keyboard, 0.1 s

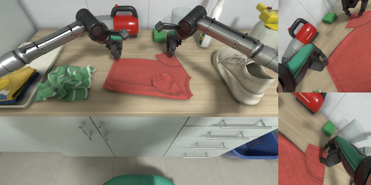R 146 389 538, 1 100 0, -10 0 100, 17, tips 14 24 124, 15 70 126, 6 43 75, -10 40 66, -22 39 60. L -97 384 493, 0 100 0, -33 0 -94, 0, tips 16 -40 123, 17 -54 123, 7 -45 62, -10 -43 56, -22 -42 51. Base. Head 0 46. Camera 1292, 0 80 60, 100 0 0

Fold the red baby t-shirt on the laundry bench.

R> d1 f2
